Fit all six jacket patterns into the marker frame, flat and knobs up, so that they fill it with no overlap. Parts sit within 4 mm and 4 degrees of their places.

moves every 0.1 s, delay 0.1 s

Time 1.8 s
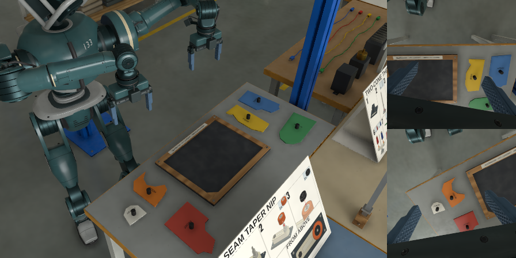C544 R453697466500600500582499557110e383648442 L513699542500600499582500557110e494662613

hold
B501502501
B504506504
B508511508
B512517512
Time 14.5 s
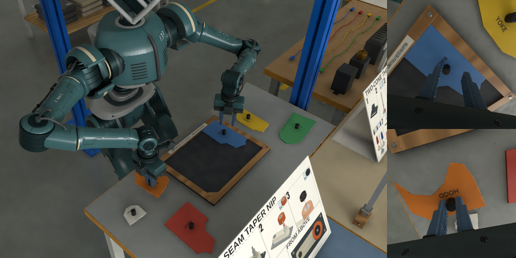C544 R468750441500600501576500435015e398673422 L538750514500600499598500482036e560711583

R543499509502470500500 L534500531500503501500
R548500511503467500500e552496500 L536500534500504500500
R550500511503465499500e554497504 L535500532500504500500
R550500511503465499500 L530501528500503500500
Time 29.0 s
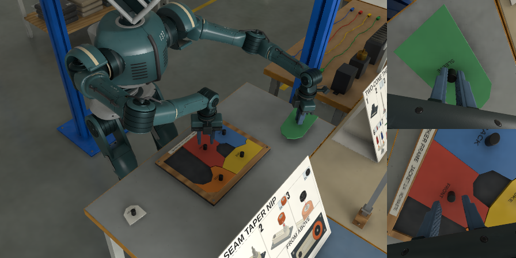C544 R514752491501600501600499505036e463673440 L611754523500600499509499400015e564699582

L500500500
hold
R498499498 L497496499500498500500
R494496493 L491490496500496500500
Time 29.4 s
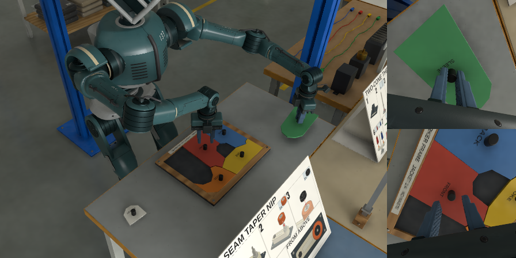C544 R514751490501600501600499505036e463673440 L611753523500600499509499400015e564699582

R487495485500501500500 L479488490500492499500
R481497478e479492485 L465492483500487499500e501499505
R476500471500502500500 L453498477501483500500
R471500466 L447500474501481500500
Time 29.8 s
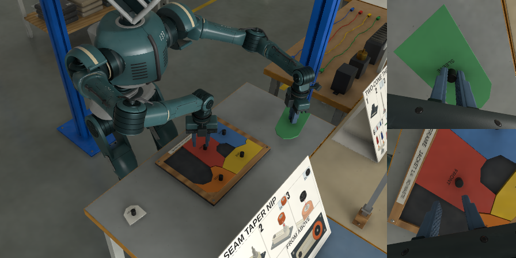C544 R509750483501600501600499504036e458671436 L600750518502600499523499403015e564698584

R468500463500502500500 L443500473500479500500
R467500460499502501500 L441500472499478500500
R467500461499503501500 L442499472499478500500
R467500461 L442500472500478500500
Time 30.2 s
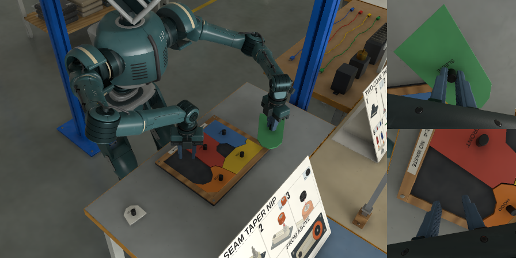C544 R495750468501600501600499501036e441670427 L577750506502600499551498414015e564702581

R467500461500502500500 L443499472500478499500
R467500461500502500500e451499492 L443500472500479499500e493508468
R467500461500503501500 L443500472500479500500
R468500461 L444500473499478500500
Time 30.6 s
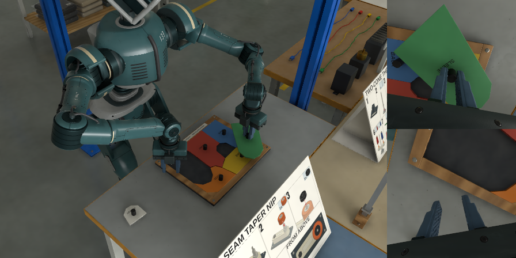C544 R482750452501600501600499498036e420670422 L553750495503600500574498433015e561706570

R467500461500502501500 L443500472499478499500e487501462
R467500461499502500500 L442500472499478499500e485496458
R469500462499502500500 L443499472499479499500e484491457
R471500465499502500500 L445500474499479500500e479496458
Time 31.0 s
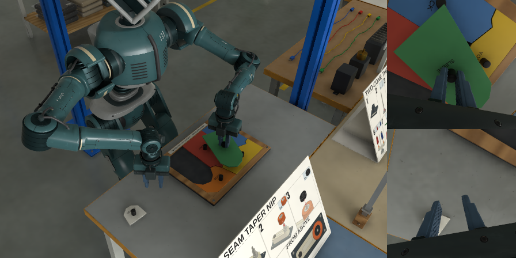C544 R468750436501600500600499494036e400672422 L529750483505600501591496460015e555707553

R474500469500502501500 L448499475499480500500e475499460
R477500473500502500500 L453500477499482500500e477492464
R481502477 L461504481499485499500e479493471
R484505481499501500500 L469509485499488499500
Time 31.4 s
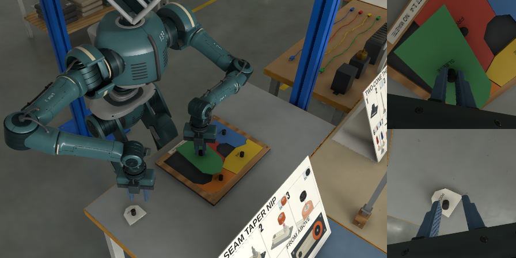C544 R457750423501600500600499492036e386674425 L508750473505600501599495486015e546705537

R489508487 L479514490500492500500
R494510494 L490515495
R498508497 L496511498499498501500
R500504499 L499506500
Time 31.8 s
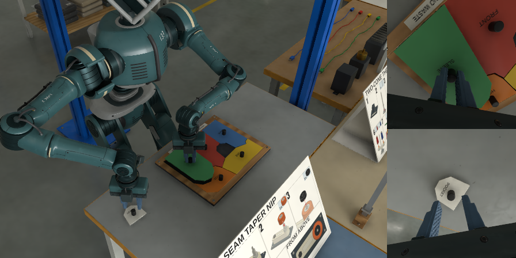C544 R453753419501600500600499491036e382676427 L501755469506600502600494495015e539707531

L501501500500500500500
hold
hold
R500503500 L500502500500500499500
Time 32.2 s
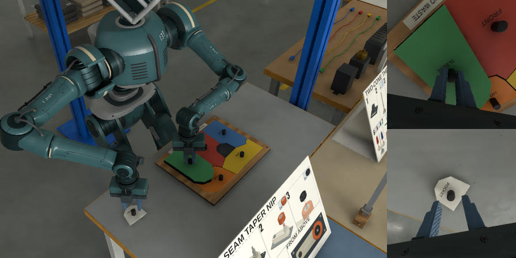C544 R453754418501600500600499491036e382676427 L501757469505600501600495496015e539708531

R500505501 L499505500501500498500
R500507501 L499506500
R500507501 L499504500
R500508500 L498502500
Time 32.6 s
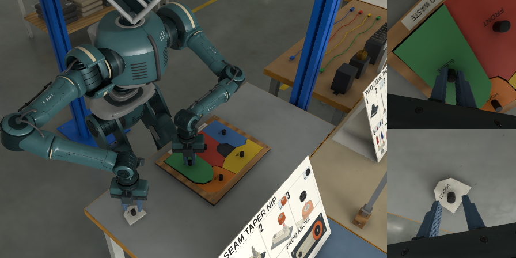C544 R453756418501600500600499491036e383677427 L500758469507600502600493496015e538708530

R500508500e502506499 L496501500
R500508500e503507499 L496502500499500501500
R500508500500500500495 L498503500499500503500
R500506500 L500504500499500504500
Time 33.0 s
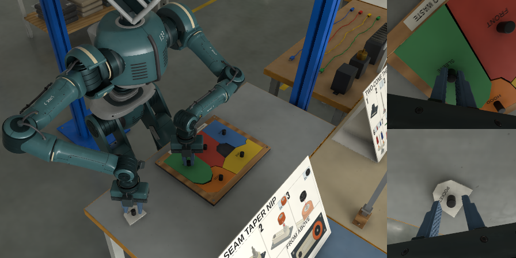C544 R453759418501600500600499491036e383678426 L499759469506600501600494496015e538709530

R500506500500500500491 L500504500499500503500
R500504500 L500504500499500502500
R500503500 L500503500500500501500
hold
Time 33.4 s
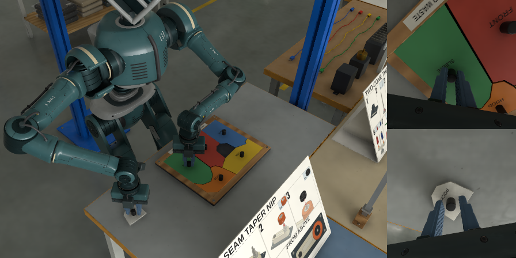C544 R453761419501600500600499491026e384679426 L500760469501600500600499496015e539710532

hold
R500500500500500500474 L500503500501500500511
hold
hold
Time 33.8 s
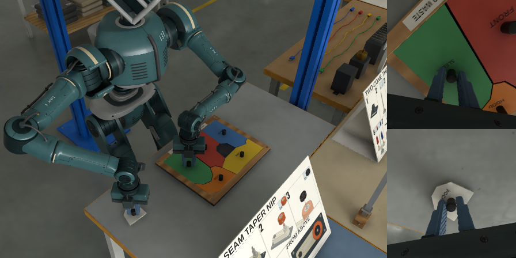C544 R453762419501600500600499491015e384679426 L500761469500600500600500496025e539711532

hold
R500499500 L500498500500500500510
R500494500 L500493500
R500487500 L500487500
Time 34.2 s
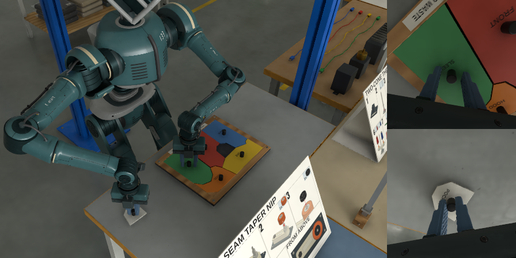C544 R453762419501600500600499491015e384679426 L499761469500600501600500496035e539711532

R500480500 L501481500
R500477500 L501478499
R500484500 L500485499
hold
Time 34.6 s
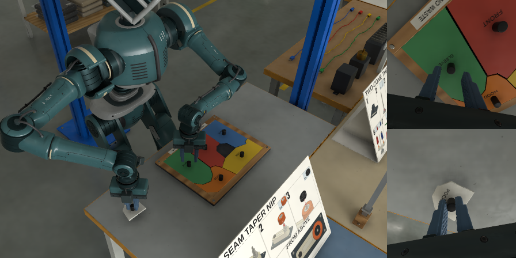C544 R453753419501600499600499491015e382678427 L500753469500600501600500496036e540708531

hold
hold
R505493504 L501490501
R512487510501500501500 L502480502
R524489521 L507469507e512476502
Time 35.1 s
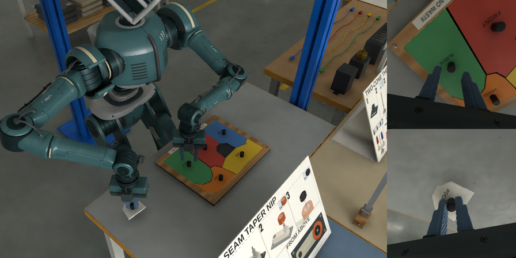C544 R454752419501600500600499491015e382678427 L500751469500600501600500496036e540707531

R533496530500498502500 L513465514e520467508
R541500537500498502500e550489488 L523466525e529463521
R545500540500498502500 L531473535500500500500e532474533
R547499541500498502500 L537482541e532487543
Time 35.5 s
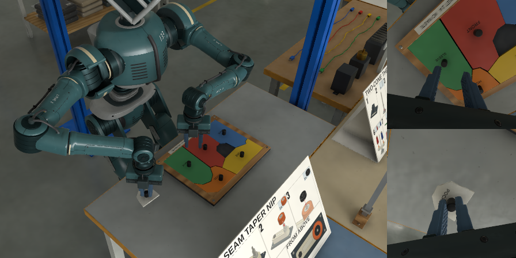C544 R466749430498600500600502493015e396674423 L505738475501600500600499496036e548695535

R547500542501498502500 L539490543e531489550
R546500541501498501500 L539497544e528486554
R546500542501498501500 L539499545e523489556
R547500542500498501500 L539500545
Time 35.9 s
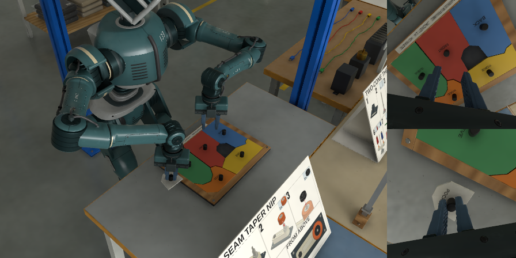C544 R486749447495600501600505496015e422672422 L520733492501600500600499496036e560689555

R547500542500497502500 L540500545
R547499541501497502500 L539501544
R546500541501498501500e555503529 L538500543
R546500541501498501500 L538500543
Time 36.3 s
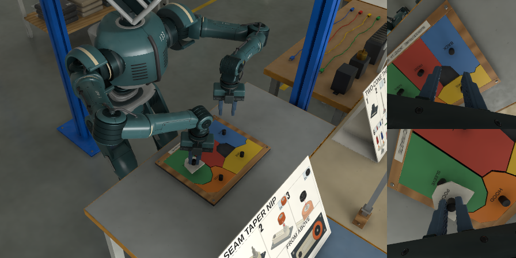C544 R503749463492600501600508499015e448673430 L535732508501600499600499496036e566688579

R545500540500498501500 L537500541
R540500536500498501500 L533500537
R535501531 L529500532500500500500
R528507525501499500500 L524500527
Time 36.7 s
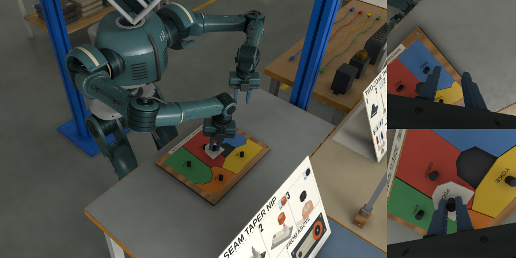C544 R524749481489599502599511502015e468675444 L552732528500600500600499496036e564687601

R521512518500499500500 L520500523
R512515510500499500500 L516500517
R506514504 L511500512
R502509501 L506500506
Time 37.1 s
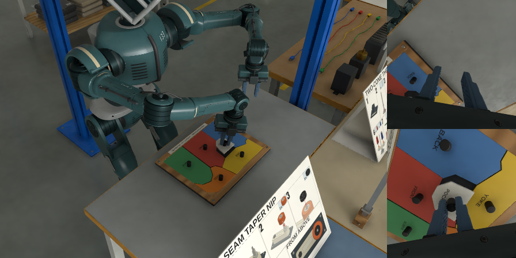C544 R533753489488599502599512504015e476680454 L561732538500600499600500496036e561686612

hold
hold
L500500500
hold
hold
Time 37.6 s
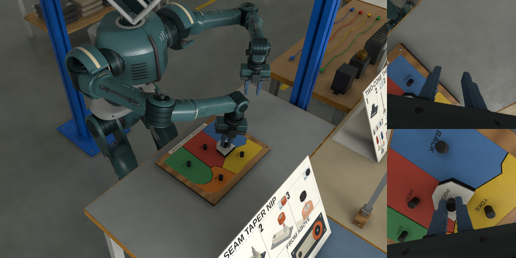C544 R533756490488599502599512504015e477681455 L562732539501600499600499496036e560686614

R500503500
R499506499
R500506500
R501504500
R502503501
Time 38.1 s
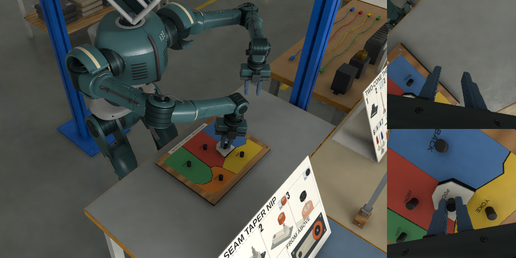C544 R533757490488599502599512503015e477682455 L562732539501600499600499496036e560686614

R503502500
R503502500500500498500
R501503500499500495500
R500504500499500492500
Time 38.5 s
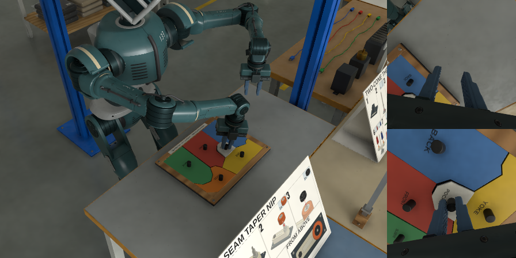C544 R534758490489599502599511504015e477683455 L562732539501600499600499496036e560686614

R499504499499500492500
R499503499500500494500
R499502499500500497511
hold
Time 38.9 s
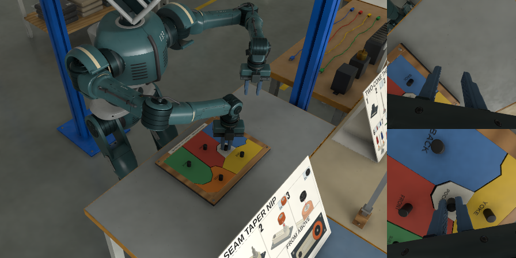C544 R534760490499600501600501504015e474682451 L562732539501600499600499496036e560686614

hold
R500500501500500500500
R500499501500500500510
R500494500
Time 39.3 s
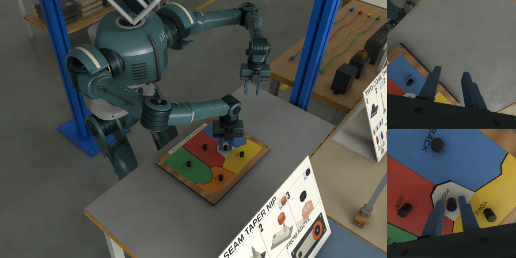C544 R534760490500600501600500504026e474682451 L562732539501600499600499496036e560686614

R500487500
R500481500
R499478500
R499486500
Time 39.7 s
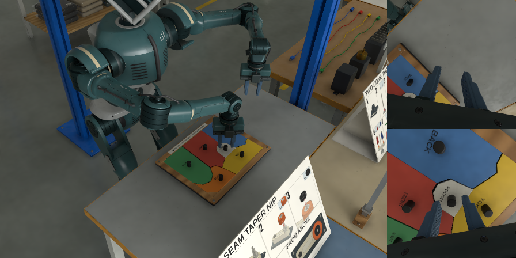C544 R534755490500600501600500504036e474679451 L562732539501600499600499496036e560686614

R500494500
hold
hold
R499490499
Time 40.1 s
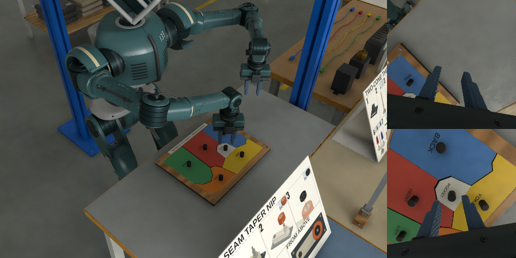C544 R534752490500600501600500504036e473677450 L562732539501600499600499496036e560686614

R498478497
R492467491
R484462484e482474484
R474466473
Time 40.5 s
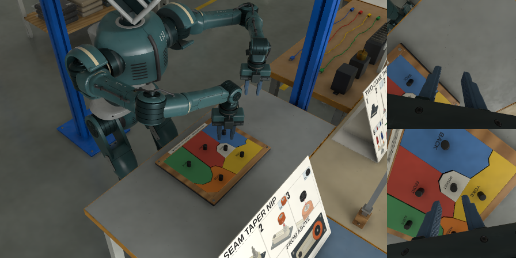C544 R531742487501600501600499504036e471673448 L562732539501600499600499496036e560686614

R465475464
R459486459
R457493457
R457498457
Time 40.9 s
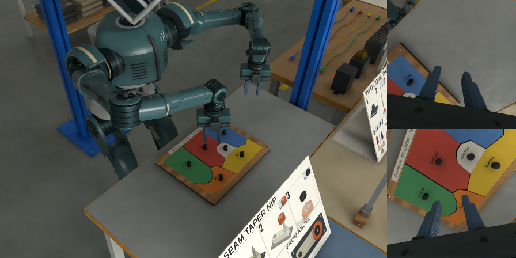C544 R517732473501600501600499504036e456665436 L562732539501600499600499496036e560686614

R457500457
R461501461e452499482
R465501465
R472500471
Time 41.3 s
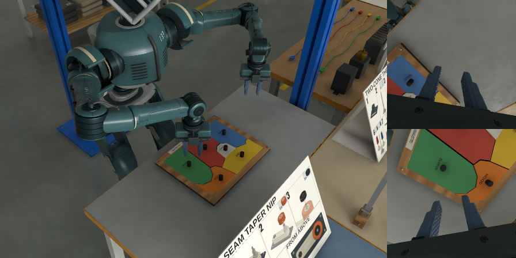C544 R500732456501600501600499504036e435665426 L562732539501600499600499496036e560686614

R477500476
R483500483
R488500488
R493500494
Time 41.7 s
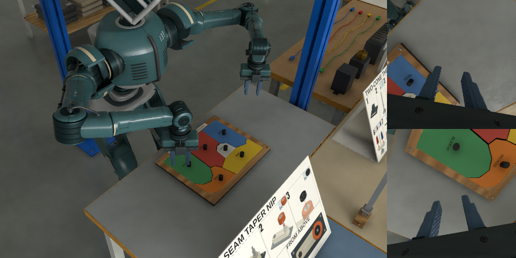C544 R491732447501600500600499504036e422666423 L562732539501600499600499496036e560686614

hold
R500500500
hold
hold
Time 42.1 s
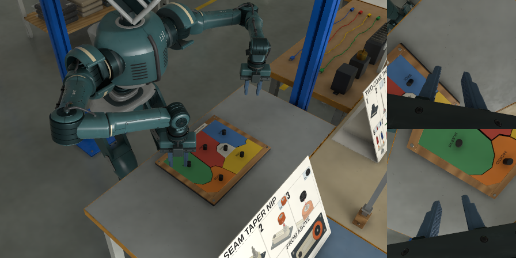C544 R490732446501600500600499504036e419666422 L562732539501600499600499496036e560686614

hold
hold
hold
hold
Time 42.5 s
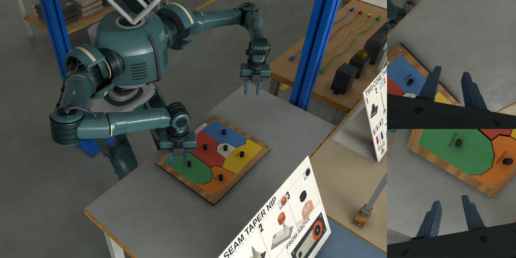C544 R490732446501600500600499504036e420666422 L562732539501600499600499496036e560686614

hold
